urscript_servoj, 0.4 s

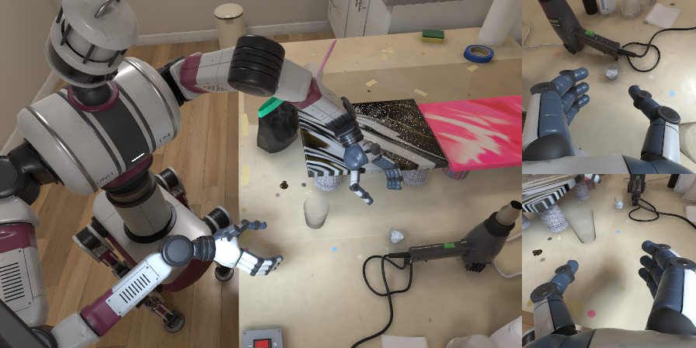R joints 79 31 91 121 11 38 -32, 543 107 79, 48 78 -39, 85 -53 -2, 94, tips 0 -57 145, 23 55 147, 0 55 147, -23 55 147. L joints 140 -6 -43 109 -54 64 126, 688 403 128, 77 -17 -62, -35 -92 -19, 60, tips 0 39 145, 23 -38 147, 0 -38 147, -23 -38 147. Torso joints 115. Camera 855 -186 861, -47 45 -76, 74 67 -6
servoj([1.3875, 0.5422, 1.5825, 2.1132, 0.1902, 0.6713, -0.5560]) # right
rq_move(65) # right
set_thumb([0.000, -0.057, 0.145]) # right
set_index([0.023, 0.055, 0.147]) # right
set_middle([0.000, 0.055, 0.147]) # right
set_ring([-0.023, 0.055, 0.147]) # right
servoj([2.4478, -0.1074, -0.7470, 1.9107, -0.9475, 1.1100, 2.1988]) # left
rq_move(134) # left
set_thumb([0.000, 0.039, 0.145]) # left
set_index([0.023, -0.038, 0.147]) # left
set_middle([0.000, -0.038, 0.147]) # left
set_ring([-0.023, -0.038, 0.147]) # left
set_torso([0.115])

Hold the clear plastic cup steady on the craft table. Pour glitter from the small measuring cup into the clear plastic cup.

servoj([1.3020, 0.2423, 1.6181, 1.9433, 0.0250, 0.7945, -0.5119]) # right
rq_move(66) # right
set_thumb([0.000, -0.056, 0.145]) # right
servoj([2.4265, -0.1476, -0.6471, 1.8247, -0.8861, 0.8810, 2.4825]) # left
rq_move(133) # left
set_thumb([0.000, 0.040, 0.145]) # left
set_index([0.023, -0.038, 0.146]) # left
set_middle([0.000, -0.038, 0.146]) # left
set_ring([-0.023, -0.038, 0.146]) # left
